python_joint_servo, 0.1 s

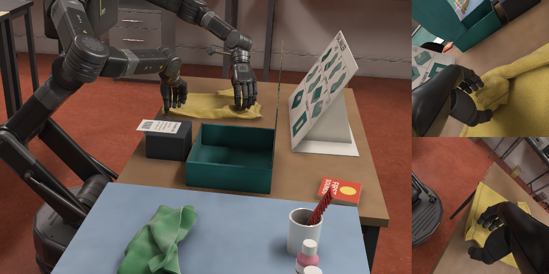R joints 59 58 -85 118 86 -47 -40, 325 -134 794, 0 0 -100, -1 100 0, 48, tips 15 15 124, 21 79 125, 4 78 125, -12 79 122, -28 81 110. L joints 69 13 -83 63 96 -41 -39, 549 -65 800, 4 -14 -99, -27 95 -14, 48, tips 15 -15 125, 21 -79 126, 4 -78 125, -12 -79 122, -27 -81 109. Torso joints 285. Base. Camera 685 -1744 1468, -13 89 -43, 99 16 3
right.servo_j([1.037, 1.004, -1.477, 2.055, 1.505, -0.826, -0.690])
right.gripper.move(0.048)
right.move_thumb(0.015, 0.015, 0.124)
right.move_index(0.021, 0.079, 0.125)
right.move_middle(0.004, 0.078, 0.125)
right.move_ring(-0.012, 0.079, 0.122)
right.move_little(-0.028, 0.081, 0.110)
left.servo_j([1.202, 0.235, -1.447, 1.093, 1.670, -0.722, -0.681])
left.gripper.move(0.048)
left.move_thumb(0.015, -0.015, 0.125)
left.move_index(0.021, -0.079, 0.126)
left.move_middle(0.004, -0.078, 0.125)
left.move_ring(-0.012, -0.079, 0.122)
left.move_little(-0.027, -0.081, 0.109)
torso.move(0.285)
base.move(0.000, 0.000, 0.000)

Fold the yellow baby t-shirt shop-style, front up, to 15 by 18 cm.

right.servo_j([1.039, 1.001, -1.476, 2.054, 1.508, -0.830, -0.693])
right.gripper.move(0.049)
right.move_middle(0.005, 0.078, 0.125)
left.servo_j([1.201, 0.244, -1.444, 1.100, 1.671, -0.725, -0.683])
left.gripper.move(0.049)
